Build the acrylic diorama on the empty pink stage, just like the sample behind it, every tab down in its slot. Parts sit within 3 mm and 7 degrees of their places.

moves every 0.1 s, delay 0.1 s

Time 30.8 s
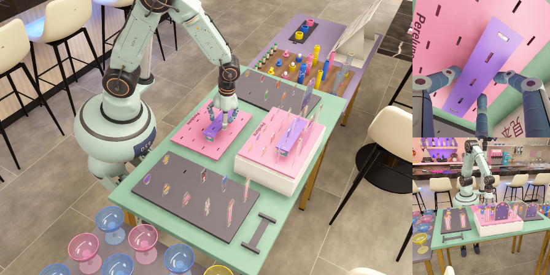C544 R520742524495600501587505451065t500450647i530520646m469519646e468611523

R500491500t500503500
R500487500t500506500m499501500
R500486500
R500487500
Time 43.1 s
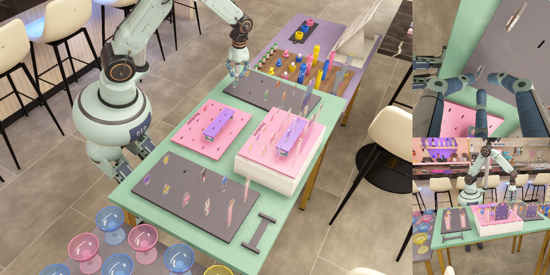C544 R537737596499600500582500442024t500480646i517510646m483510646e475620566

hold
R500501499t500505500i496497500m503498500
R500510499
R500519500t500505500i496497500
R500520500t500505500i496498500m503498500
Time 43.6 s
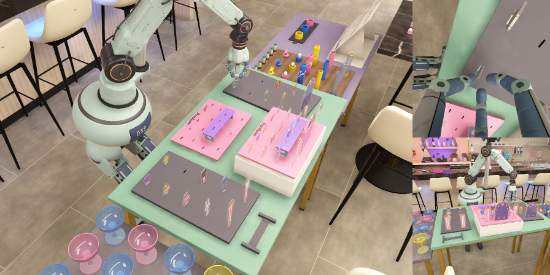C544 R537739596499600500582500442017t500484646i514508647m485509646e477622566

R499515500t500505500i496498500m503498500
R499509500t500505500i496498500m503498500
R499503501t500501500i496497500m503498500
Rt500499500i495497500m503498501
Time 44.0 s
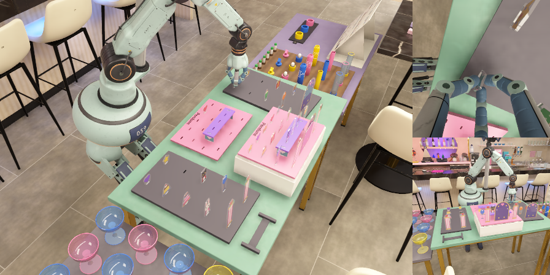C544 R537745596499600500582500442008t500489647i510506647m488507646e479624567

Ri495496499m504498500
Ri500499499m504497500
Rm505497499
Rm505497500
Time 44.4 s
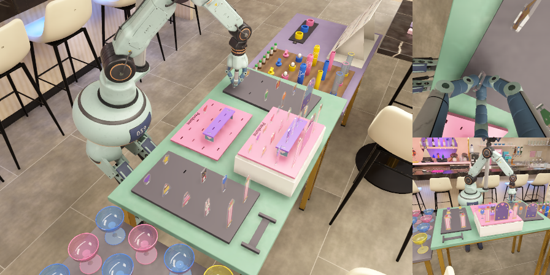C544 R537745596499600500582500442005t500487647i508505647m492505647e479624567

Rt500507497i491494496m507496496
R500499500t500519490i477486484m520488485
R500495500t500528481i467481470m530482470
R499489499t500530479i466480466m533481466
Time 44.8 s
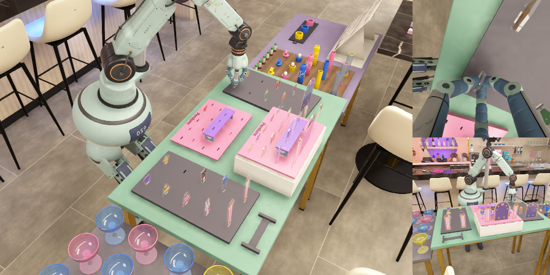C544 R537745596499600500582500442000t500489646i505503646m495504646e478623567

R496483496m533481466
R492481490500499500500
R484485479500498500500
R475492468500498500500
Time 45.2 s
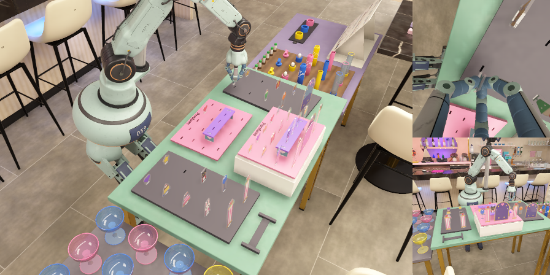C544 R534737593500600500582500443000t500490646i505504645m495504646e472618563

R470497462500497500500
R468499459500497501500
R468501460500497501500
R469503461500497501500
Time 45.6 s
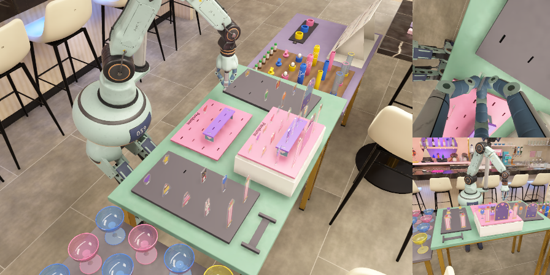C544 R521736576500600501585501447000t500490646i505504645m495504646e461611554

R474507468
R482510477499498501500
R491511488
R497510496
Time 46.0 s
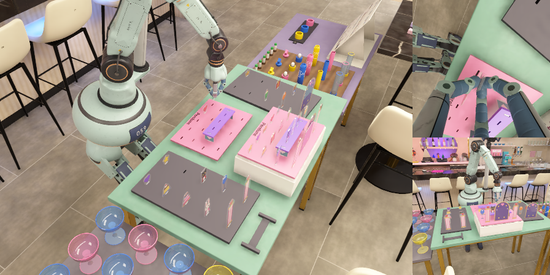C544 R512739564499600501586501450000t500490646i505504645m495504646e457610551

R500507500
hold
hold
hold
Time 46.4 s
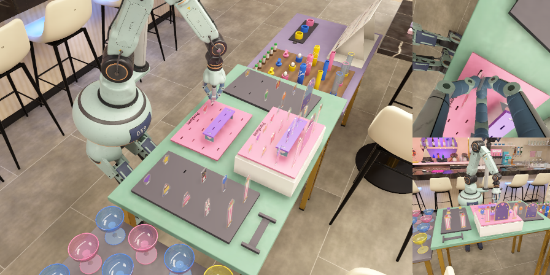C544 R511742563499600500587501450000t500490646i505504645m495504646e459611551

R500501500
R500502501
R500504500
R500505500
R500506500
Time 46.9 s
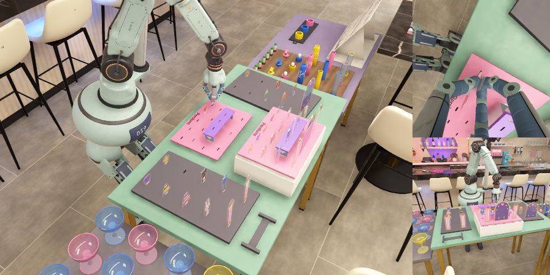C544 R511743563499600500587501450000t500490646i505504645m495504646e460611551

R500506500
R500505500
hold
hold
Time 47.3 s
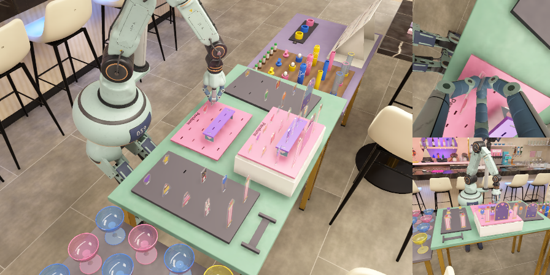C544 R511745563499600500586501450000t500490646i505504645m495504646e462612552

Rt500522486i473484477m526484477
R500501500t500508496i490494494m510494494
Rt500499500i501500500m499500500
R500500500t500497500i503501500m498501500
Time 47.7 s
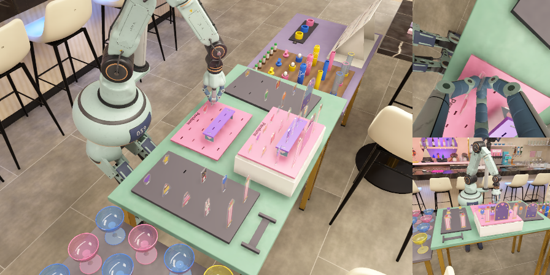C544 R511745563499600500586501450000t500489646i505504646m494504646e462612552

R500494500t500496500i504502500m496502500
R500485501t500490500i509505500m490505500
R503472504t500490500i509505501
R507464509t500496500
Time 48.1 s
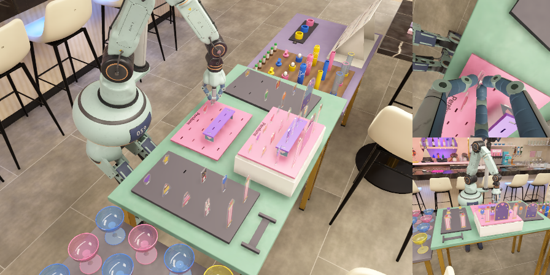C544 R511741564499600500587501450015t500481646i512507646m488507646e457610551

R516469520500501500500t500501500
R524481530500502500500m498501500
R530494537500502500500i501500500
R532503541501502500500i501500500
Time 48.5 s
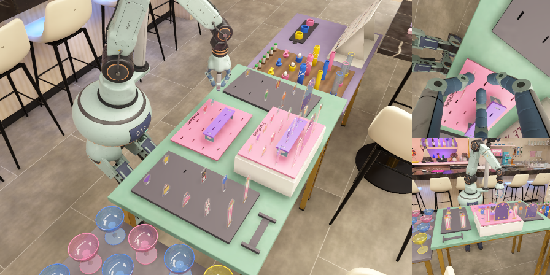C544 R519729574499600500586501448023t500480646i516510647m483510646e458610555

R533506543501502500500
R533507543500502499500
R533507542500502499500
R534507543501502499500
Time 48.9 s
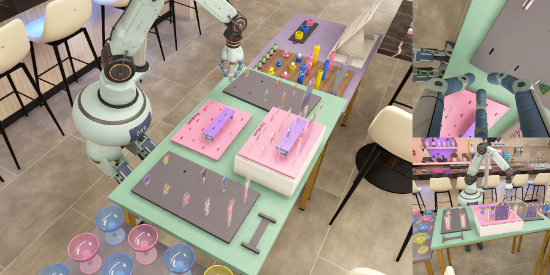C544 R533732593499600500584501446024t500480646i517510647m483510646e472618564

R533508542501502499500
R531508540
R528508536500501499500
R523507529500502499500
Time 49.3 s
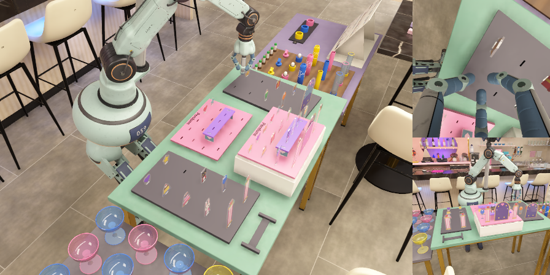C544 R547735611499600500583501444024t500480646i517510647m483510646e483629575

R515506519
R508505510
R503503504
R501501501
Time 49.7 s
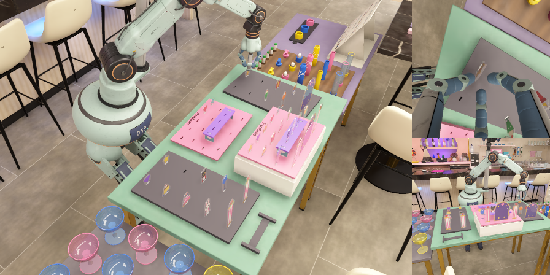C544 R553738618500600500582500442024t500480646i517510647m483510646e486634579

hold
R500500500
R500501500t500504500i496497500m504498500
R500509500
R500517500t500504500i495497500m504498500
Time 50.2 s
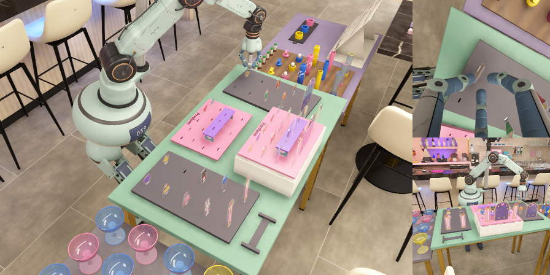C544 R553738618500600500582500443020t500482646i516509647m484509646e487634579

R500518500t500504500i495497500m504498500
R500514501t500504500i495497500m504498500
R499507501t500504500i495497499m504497500
R499502501t500504500i495497499m504497500
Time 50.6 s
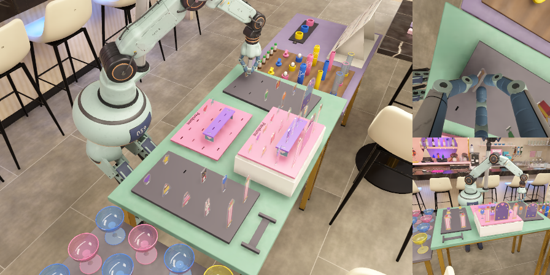C544 R553745619500600500582500443009t500487646i510506647m489507647e489637580

R499500500t500499500i499500500m504497500
Rt500499500m505497500
Rm505497500
Rt500506497i493495496m507496496
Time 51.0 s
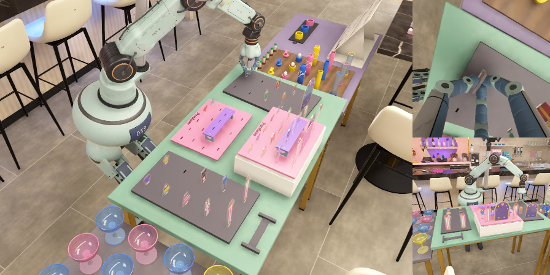C544 R552745619500600500582500443005t500486647i509505647m493505648e489637580

Rt500518490i478487484m519488484
Rt500528482i468481471m530482470
R500499500t500529480i466480467m533481466
R500495500m532481467
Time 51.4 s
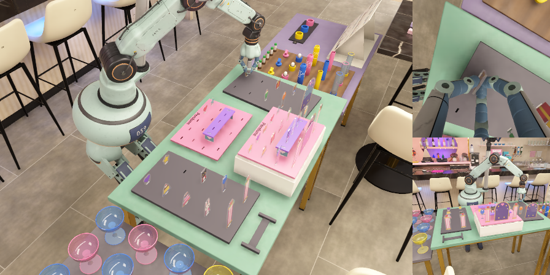C544 R552745619500600500582500443000t500490645i505504645m495503645e489637580

R499489499i468481468
R496481495t500527481
R492476489
R483478477500499500500
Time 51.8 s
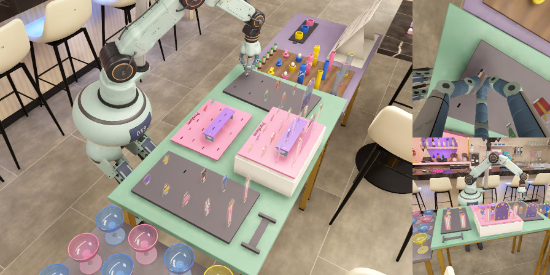C544 R551739617500600500582500443000t500490645i505504645m495504645e485632578

R475483466
R471488458500499501500
R470491457500499501500
R469493456500499501500
